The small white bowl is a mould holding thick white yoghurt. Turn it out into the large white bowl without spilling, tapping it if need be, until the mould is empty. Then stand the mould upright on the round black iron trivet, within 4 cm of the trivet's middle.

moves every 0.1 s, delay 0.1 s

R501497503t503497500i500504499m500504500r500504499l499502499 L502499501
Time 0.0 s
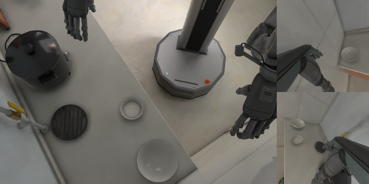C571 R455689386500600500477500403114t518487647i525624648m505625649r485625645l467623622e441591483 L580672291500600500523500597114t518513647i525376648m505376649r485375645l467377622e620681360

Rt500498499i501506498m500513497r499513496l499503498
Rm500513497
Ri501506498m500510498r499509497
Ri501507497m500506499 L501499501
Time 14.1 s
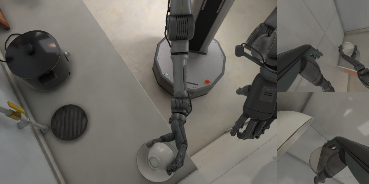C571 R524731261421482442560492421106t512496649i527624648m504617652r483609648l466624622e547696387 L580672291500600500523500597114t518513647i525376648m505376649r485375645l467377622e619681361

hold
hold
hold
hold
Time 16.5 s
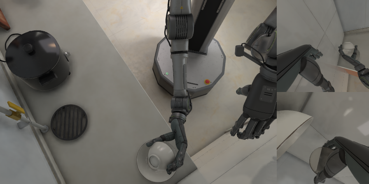C571 R523730262421482442560492421106t512496649i527624648m504617652r483609648l466624622e547698389 L580672291500600500523500597114t518513647i525376648m505376649r485375645l467377622e619681361

hold
hold
hold
hold
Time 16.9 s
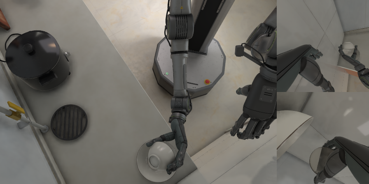C571 R523730262421482442560492421106t512496649i527624648m504617652r483609648l466624622e547698389 L580672291500600500523500597114t518513647i525376648m505376649r485375645l467377622e619681361

hold
hold
hold
hold
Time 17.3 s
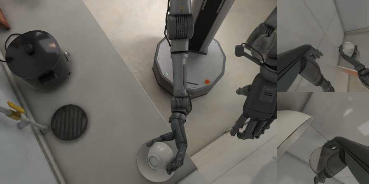C571 R523730262421482442560492421106t512496649i527624648m504617652r483609648l466624622e547698389 L580672291500600500523500597114t518513647i525376648m505376649r485375645l467377622e619681361

hold
hold
hold
hold
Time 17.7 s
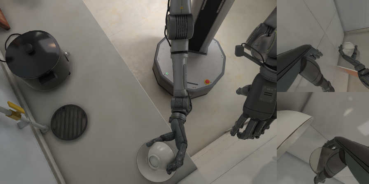C571 R523730262421482442560492421106t512496649i527624648m504617652r483609648l466624622e547698389 L580672291500600500523500597114t518513647i525376648m505376649r485375645l467377622e619681361

hold
hold
hold
hold
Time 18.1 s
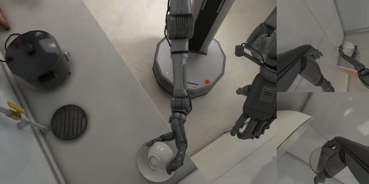C571 R523730262421482442560492421106t512496649i527624648m504617652r483609648l466624622e547698389 L580672291500600500523500597114t518513647i525376648m505376649r485375645l467377622e619681361

hold
hold
hold
hold
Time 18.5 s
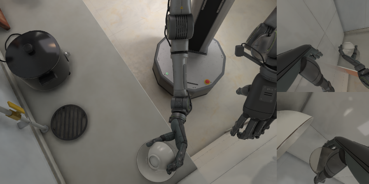C571 R523730262421482442560492421106t512496649i527624648m504617652r483609648l466624622e547698389 L580672291500600500523500597114t518513647i525376648m505376649r485375645l467377622e619681361

hold
hold
hold
hold
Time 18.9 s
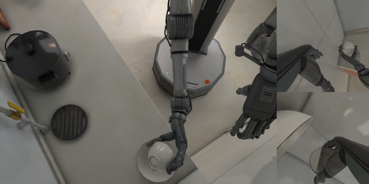C571 R523730262421482442560492421106t512496649i527624648m504617652r483609648l466624622e547698389 L580672291500600500523500597114t518513647i525376648m505376649r485375645l467377622e619681361

hold
hold
hold
hold
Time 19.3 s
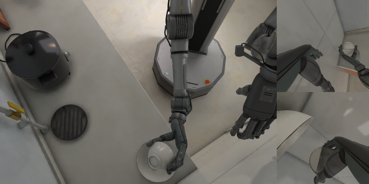C571 R523730262421482442560492421106t512496649i527624648m504617652r483609648l466624622e547698389 L580672291500600500523500597114t518513647i525376648m505376649r485375645l467377622e619681361

R500486502
R500475501
R500477502500499499500
R501496502
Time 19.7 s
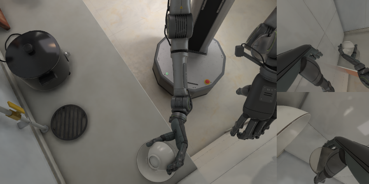C571 R523725261421482442560492421106t512496649i527624648m504617652r483609648l466624622e547701393 L580672291500600500523500597114t518513647i525376648m505376649r485375645l467377622e619681361

R501514502
R501509501
R500490501
R500480502
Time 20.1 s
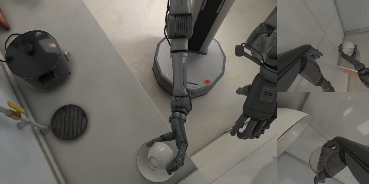C571 R523728261421482441561491421106t512496649i527624648m504617652r483609648l466624622e547700392 L580672291500600500523500597114t518513647i525376648m505376649r485375645l467377622e619681361

R501492504
R501511503
R501519502
R500513501
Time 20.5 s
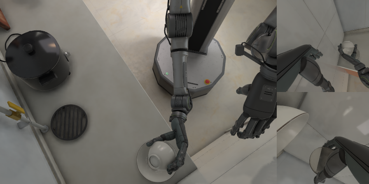C571 R524729262421482441561491421106t512496649i527624648m504617652r483609648l466624622e547699391 L580671291500600500523500597114t518513647i525376648m505376649r485375645l467377622e619681361

hold
hold
hold
hold
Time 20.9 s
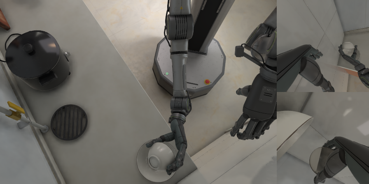C571 R523731261421482441561491421106t512496649i527624648m504617652r483609648l466624622e547698389 L580672291500600500523500597114t518513647i525376648m505376649r485375645l467377622e619681361

hold
hold
hold
R500498502500501500500
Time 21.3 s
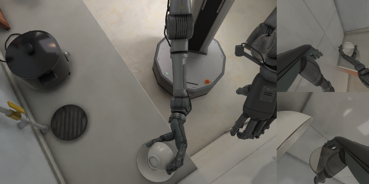C571 R523731261421483441561491421106t512496649i527624648m504617652r483609648l466624622e547698389 L580672291500600500523500597114t518513647i525376648m505376649r485375645l467377622e619681361

R500500502502502497500
R499503501504504493500
R498506500507507489500
R497507499509508486500
